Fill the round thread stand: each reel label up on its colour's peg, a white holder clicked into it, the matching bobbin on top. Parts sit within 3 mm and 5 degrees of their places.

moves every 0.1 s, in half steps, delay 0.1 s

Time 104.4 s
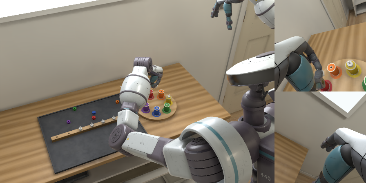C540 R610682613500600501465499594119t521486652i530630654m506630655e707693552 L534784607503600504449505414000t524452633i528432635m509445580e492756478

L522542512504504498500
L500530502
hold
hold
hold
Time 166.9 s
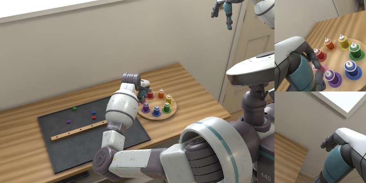C540 R610682612500600501465499593119t521486652i530630654m506630655e708693552 L508787582503600504470505405001t524457633i527426635m509445589e472762448

L404544514496462502500
L412556512498460502500
L426564510498460504500
L442564508498460504500
L466556504498460504500
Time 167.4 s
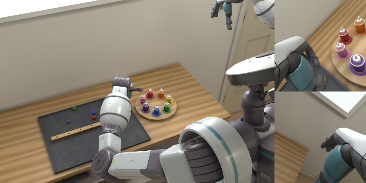C540 R610682612500600501465499593119t521486652i530630654m506630655e708693552 L486799585502600501504501400011t524464633i526419635m509446593e473765446

L486546502498464504500
L498526502500478504500
L502512500500490504500
L500502498500498502500
hold
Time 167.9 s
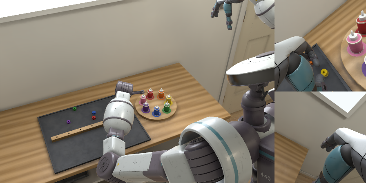C540 R610682612500600501465499593119t521486652i530630654m506630655e708693552 L483807586500600500526500403011t524464633i526419635m509446593e477769447

L500500500
hold
hold
hold
L502500500
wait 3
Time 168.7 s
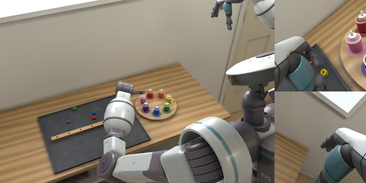C540 R610682612500600501465499593119t521486652i530630654m506630655e707693552 L483807585500600500525500403011t524464633i526419635m509446593e477769447

L502512506
L504522510e504500506
L504524506
L500516502
L500512500
L500508500
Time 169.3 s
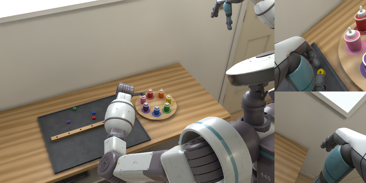C540 R610682613500600501465499593119t521486652i530630654m506630655e707693552 L484811587500600500525500403011t524464633i526419635m509446593e478769447

hold
L500502500
Lt500498500i500501500
Lt500495500i500505500
hold
Li501505500
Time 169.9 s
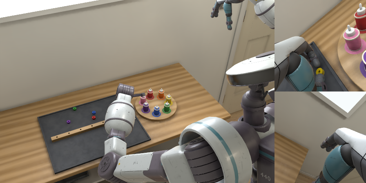C540 R610682612500600501465499593119t521486652i530630654m506630655e708693552 L484812587500600500525500403008t524462633i526421635m509446593e478770447

Li501505500
Lt500502499i500501499
Lt500499498i500502498m500500496
hold
Lt500497500i500503500m500500496
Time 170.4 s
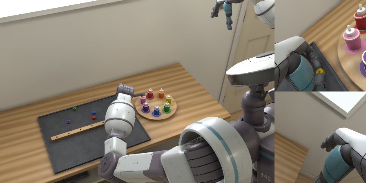C540 R610682612500600501465499593119t521486652i530630654m506630655e708693552 L484812587500600500525500403005t524460632i527425634m509446591e478770447

Lm500500496
Lt500499500i500502500m500500496
Lt500498499m500500496
Lm500500497
L500498500t500499500m500500499
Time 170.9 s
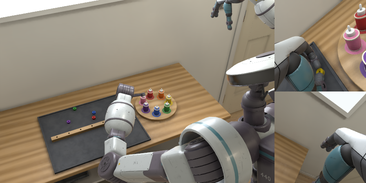C540 R610682612500600501465499593119t521486652i530630654m506630655e708693552 L484811587500600500525500403004t524460633i527426635m509445584e478770447

L500482500500506500500
L502460502500512500500t500498500m500500501
L508432502500516500500
L520418504500516500500i500502499m500500501
L542414508500516500500
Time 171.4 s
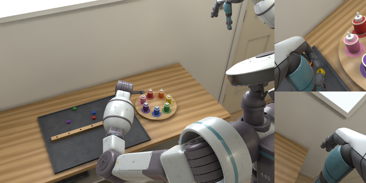C540 R610682612500600501465499593119t521486652i530630654m506630655e707693552 L485802587500600501517501401004t524460633i527426635m509445584e475766449

L568424512498516500500
L588444514498516500500
L598460516498516498500e518490538
L606478516500516498500e524496536
L606484516500516500500
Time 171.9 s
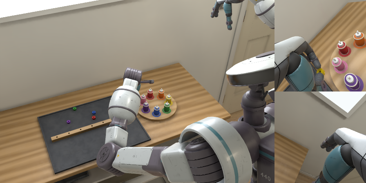C540 R610682613500600501465499594119t521486652i530630654m506630655e708693552 L505787590500600500503500400004t524460633i527426635m509446585e478762457

L608496516500516500500
L608498516500516498500
L608500518500516498500
L608502518500516500500
L600504516500516500500
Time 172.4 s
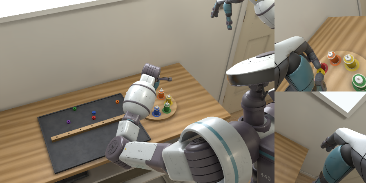C540 R610682612500600501465499594119t521486652i530630654m506630655e707693552 L532785594500600500489500401004t524460633i527426635m509446585e489764467

L588508512500516500500
L562514510500516500500
L538520506500514500500
L514514502500508498500
L504506500500504498500
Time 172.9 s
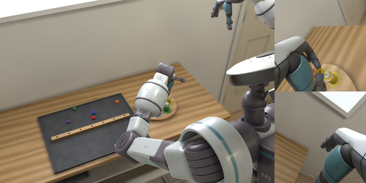C540 R610682612500600501465499593119t521486652i530630654m506630655e708693552 L549789596499600500476500403004t524460633i527426635m509446585e495765472

hold
hold
L498502500500500494500
L498504502500500490500
L496508502
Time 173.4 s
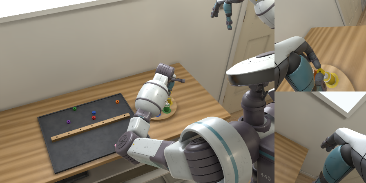C540 R610682612500600501465499594119t521486652i530630654m506630655e708693552 L549789596502600500475501403004t524460633i527426635m509446585e495766471

L498510502e496500498
L498510502
L500508504
L502510502
L502512500
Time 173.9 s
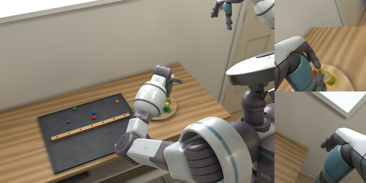C540 R610682612500600501465499593119t521486652i530630654m506630655e708693552 L549791597504600500475501403004t524460633i527426635m509446585e495766471

L500514498
L500512498t500497499i500502500
L500508500
L500506500
hold
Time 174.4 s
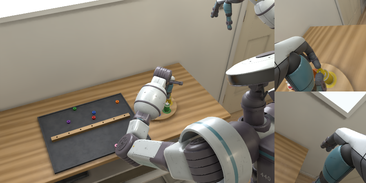C540 R610682612500600501465499593119t521486652i530630654m506630655e707693552 L549794597504600500475501403004t524460633i527426636m509446585e495767470

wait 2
Lt500498499i500502499
Lt500499500i500501500
Lt500501500i500499500
hold
Lt500502500i500498500
hold
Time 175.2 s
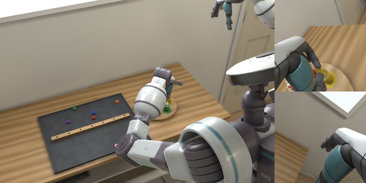C540 R610682612500600501465499593119t521486652i530630654m506630655e708693552 L549794597504600500475501403005t524461633i527425636m509446585e495767470

Lt500503500i499496500m500500502
Lt500504500i499495500m500500505
Lt500502500m500500506
Lm500500505
L500496500
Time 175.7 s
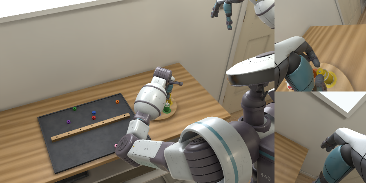C540 R610682612500600501465499593119t521486652i530630654m506630655e708693552 L549794597504600500475501403011t524464633i526419636m509446591e495767470

L498478500500504500500i500500499
L490460502500508500500m499500501
L456460502500510502500
L420476502500510502500m500500501
L392488504500510500500
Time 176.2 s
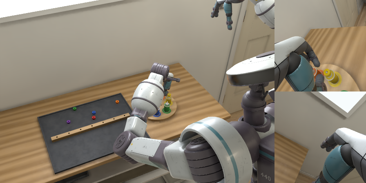C540 R611682612500600501465499594119t521486652i530630654m506630655e708693552 L541787597503600500469501405011t524464633i526419635m508446593e490762470

L384496506500510500500
L382500506500510500500
L386500506500510500500
L386506506500510502500
L386512506500510502500
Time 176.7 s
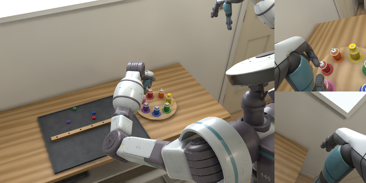C540 R610682612500600501465499593119t521486652i530630654m506630655e708693552 L512787599502600500460501408011t524464633i526419635m509446593e481756467

L386522504500510502500
L388530504500510502500
L392538504500510502500
L394542506500510502500
L406548506500510502500
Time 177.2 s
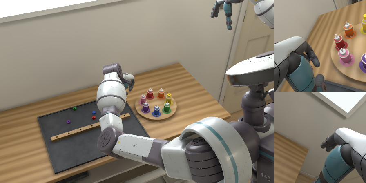C540 R610682612500600501465499593119t521486652i530630654m506630655e708693552 L484795601501600500452500412011t524464633i526419635m509446593e477751468

L420554504500510502500
L450552502500510502500
L476542500502510504500
L494526500
L500510500500502502500
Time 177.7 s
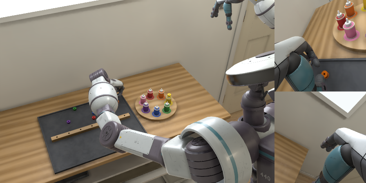C540 R610682613500600501465499593119t521486652i530630654m506630655e707693552 L472807601500600500445500417011t524464633i526419635m509446593e480749472

hold
hold
L502512498
L504522498e500504496
L504524498
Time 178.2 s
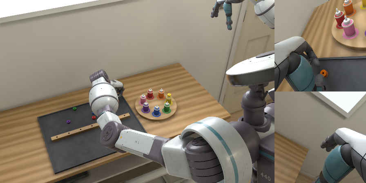C540 R610682612500600501465499593119t521486652i530630654m506630655e707693552 L472808601500600500445500417011t524464633i526419635m509446593e480749473

L502516500
L502512500
L502510500
hold
hold
